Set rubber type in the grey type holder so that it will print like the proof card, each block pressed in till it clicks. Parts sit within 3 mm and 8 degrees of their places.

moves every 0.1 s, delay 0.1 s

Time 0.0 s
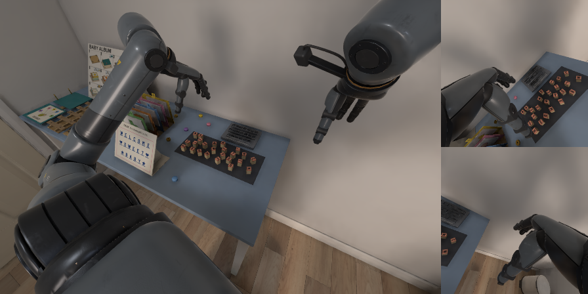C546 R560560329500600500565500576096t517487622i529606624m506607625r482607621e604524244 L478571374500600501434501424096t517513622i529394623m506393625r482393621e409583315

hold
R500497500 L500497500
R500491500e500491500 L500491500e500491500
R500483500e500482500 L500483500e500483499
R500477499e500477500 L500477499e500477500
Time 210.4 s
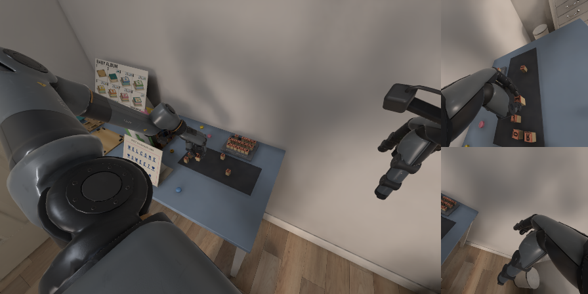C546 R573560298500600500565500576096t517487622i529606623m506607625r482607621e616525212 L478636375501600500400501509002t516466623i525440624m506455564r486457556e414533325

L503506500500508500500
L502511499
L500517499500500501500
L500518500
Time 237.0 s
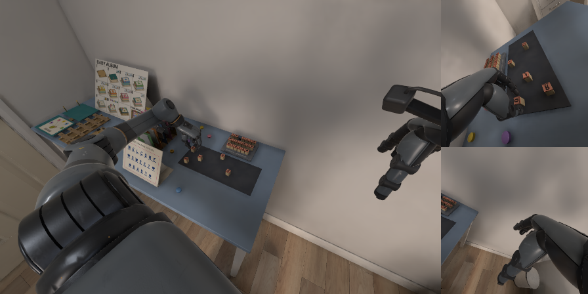C546 R573560298500600500565500576096t517487622i529606623m506607625r482607621e616526213 L469646398500600500401500516011t516473624i525434625m506456575r487460567e420584325

Le510519496
Le511518496
Le512518496
L501499500e514518497
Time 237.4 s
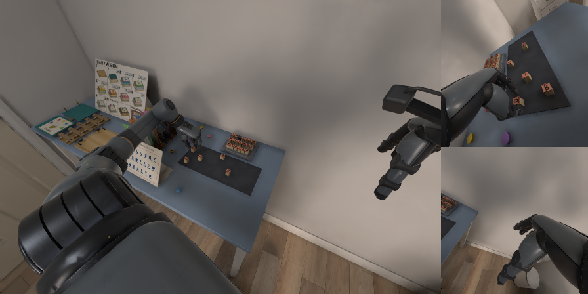C546 R573560298500600500565500576096t517487622i529606623m506607625r482607621e616526213 L468646398500600500401500516011t516473624i525434625m506456575r487460567e425592323

Le516517497
L501500500e517516497
Le512510499
hold
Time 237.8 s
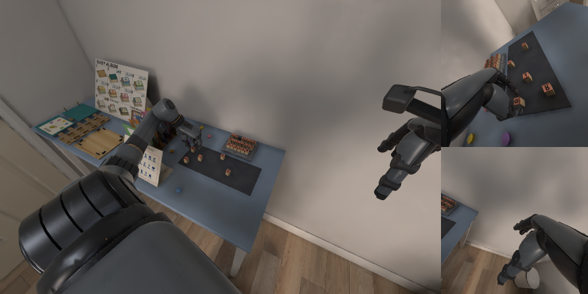C546 R573560298500600500565500576096t517487622i529606623m506607625r482607621e616526213 L469646398500600501401500516011t516473624i525434625m506456575r487460567e431599321

hold
L500499500
L500496500
L500492499
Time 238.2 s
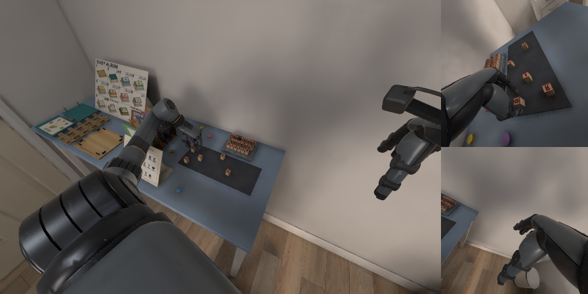C546 R573560298500600500565500576096t517487622i529606623m506607625r482607621e616526213 L469646398500600501401500516011t516473624i525434625m506456575r487460567e431599321

L500487500
L500481500
L500481500499494500500
L499485500499484500500
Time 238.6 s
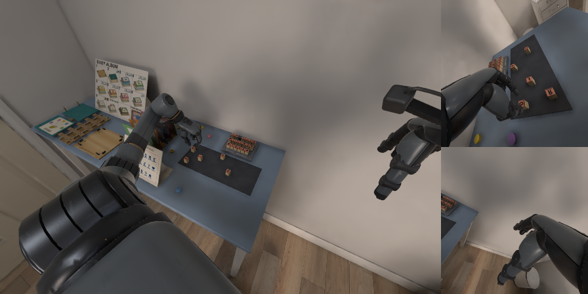C546 R573560298500600500565500576096t517487622i529606623m506607625r482607621e616526212 L469639398500600500401500513011t516473624i525434625m506456575r487460567e429598321

L499491499500474500500
L499496499500465500500
L499500499500461500500
L499500500500460500500e491516470
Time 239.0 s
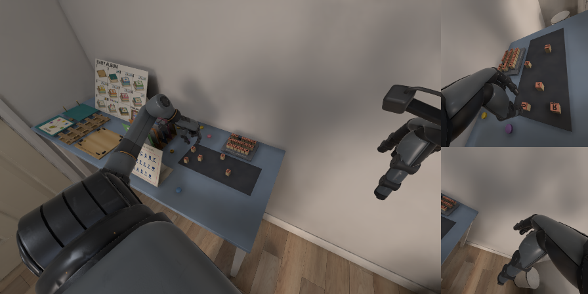C546 R573560298500600500565500576096t517487622i529606623m506607625r482607621e616526213 L468636398500600500406500465011t516473624i525434625m506456575r487460567e423603310

L499500500500460500500e498517472
L500500500500460500500e502516475
L500500500500460501500
L499500500500460501500e509514483
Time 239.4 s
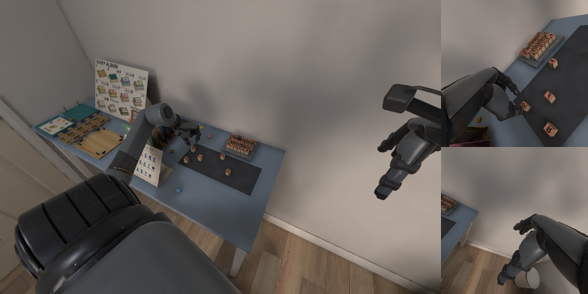C546 R573560298500600500565500576096t517487622i529606623m506607625r482607621e616525213 L468636398500600500443500418011t516473624i525434625m506456575r487460567e422609300

L500501500501465500500e536528484
L501503500501472500500e564536484
L502507499499481501500e557526489
L502508499e528510495
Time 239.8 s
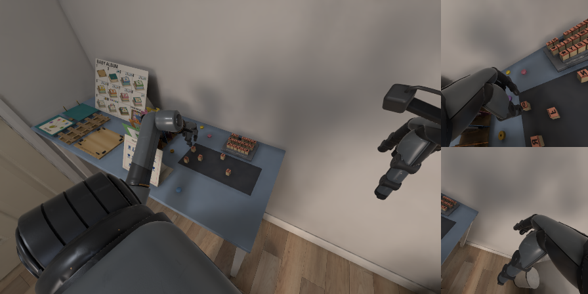C546 R573560298500600500565500576096t517487622i529606623m506607625r482607621e615525213 L467638398500600500484500401011t516473624i525434625m506456575r487460567e442620293

L500506500
L499504500500500500500
hold
L501501499
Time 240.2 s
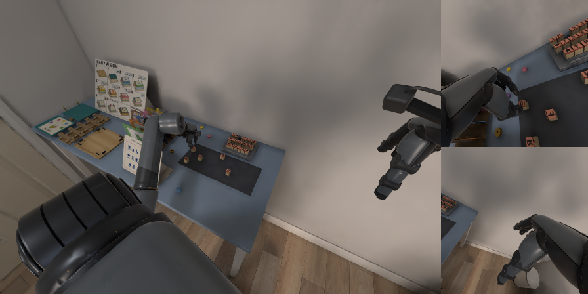C546 R573560298500600500565500576096t517487622i529606623m506607625r482607621e616525213 L467639398500600500484500401011t516473624i525434625m506456575r487460567e444621293

hold
hold
hold
L500499500500501500500
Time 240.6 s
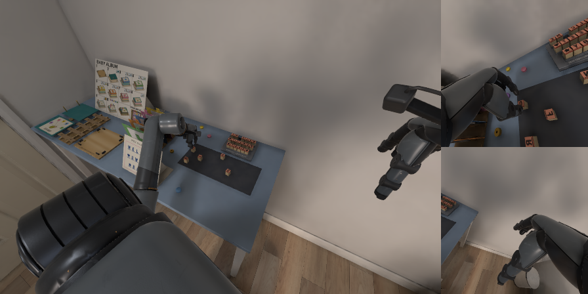C546 R573560298500600500565500576096t517487622i529606623m506607625r482607621e616525213 L467639398500600500484500401011t516473624i525434625m506456575r487460567e444621292

L500494500500503500500
L501487499500506500500
L504481496500510500500
L507477494500512500500
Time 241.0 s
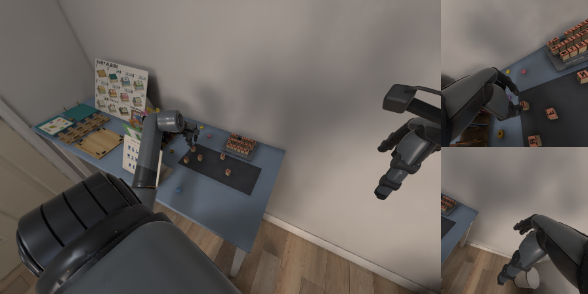C546 R573560298500600500565500576096t517487622i529606623m506607625r482607621e616525213 L468634397500600500475500403011t516473624i525434625m506456575r487460567e442620294

L511474490500514500500
L514472487500514500500
L517475485499513499500
L517479485499511499500
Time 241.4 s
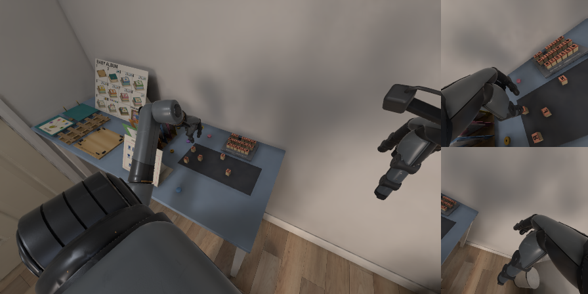C546 R573560298500600500565500576096t517487622i529606623m506607625r482607621e616525213 L474623392500600500456500410011t516473624i525434625m506456575r487460567e440618297

L514485488500508500500
L510490491500505500500
L505494495499503500500
hold
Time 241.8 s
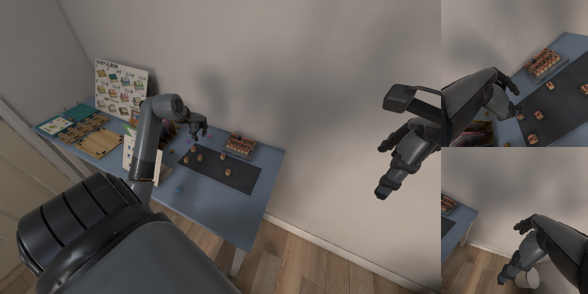C546 R573560298500600500565500576096t517487622i529606623m506607625r482607621e616525213 L478618387500600500448500414011t516473624i525434625m506456575r487460567e440618299

hold
hold
hold
L502498500502501499500
L506494502504504498500e498499499
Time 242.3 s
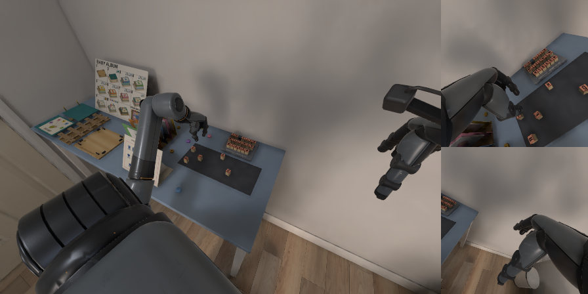C546 R573560298500600500565500576096t517487622i529606623m506607625r482607621e616525213 L478618387500600500448500415011t516473624i525434625m506456575r487460567e440618298

L511489504507507497500e495498501
L516482505511510495500e493498501
L521475505515514492500e492497500
L526467504518516490500e490496500
